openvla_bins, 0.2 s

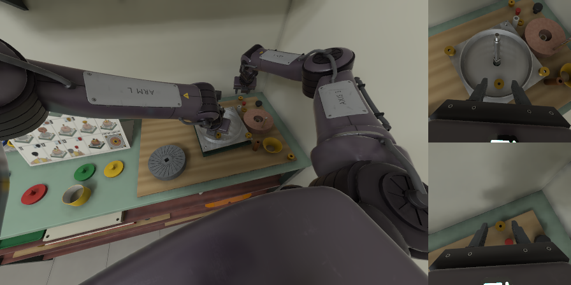R 162 -296 831, 4 10 99, 100 6 -5, 52. L 17 -57 607, 16 11 98, 94 27 -19, 53. Base. Head -25 54. Camera 1440, 0 -58 -82

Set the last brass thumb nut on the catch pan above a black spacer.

128 132 134 128 128 128 121 128 133 133 128 128 128 122 128 128 128 128 128
